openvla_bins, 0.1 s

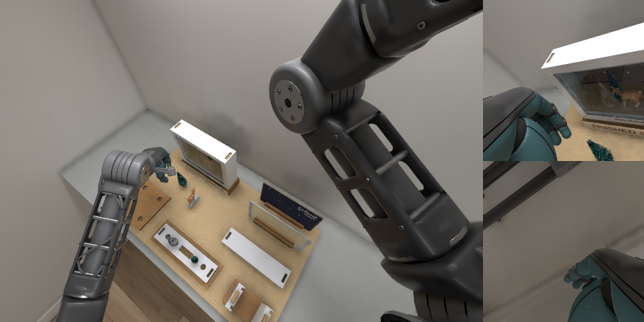R 120 -310 -125, -50 -86 13, 21 -26 -94, 96, tips 15 -12 123, 21 106 124, 4 106 125, -13 107 122. L -243 35 651, 0 55 84, 16 83 -54, 39, tips 15 -20 124, 23 -74 125, 6 -74 125, -10 -40 66. Base. Head -36 57. Camera 767, 0 -54 -84

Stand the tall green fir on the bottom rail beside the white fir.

128 128 128 128 128 128 255 128 128 128 128 128 128 128 128 128 128 128 128 130 126 141 128 128 128 102 128 128 128 128 128 128 128 128 128 128 128 128 128 128 128 128 128
